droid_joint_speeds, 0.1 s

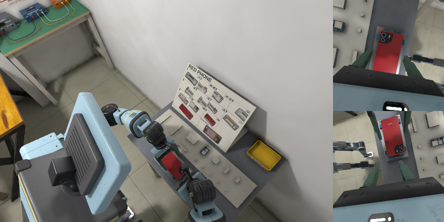R joints 89 49 -32 119 -81 100 -27, 450 -202 118, 0 49 -87, 100 -1 0, 55. L joints 108 15 -70 99 -98 79 -11, 483 -77 55, -1 -50 -87, -100 1 0, 85. Torso joints 297. Base. Camera 320 -391 1025, 29 48 -83, 75 -65 -11

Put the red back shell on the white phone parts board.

[0.00, 0.00, 0.00, 0.00, 0.00, 0.00, 0.00, 0.50, 0.00, 0.00, 0.00, 0.00, 0.00, 0.00, 0.00, 0.17, 0.000, 0.000, 0.000, 0.00]
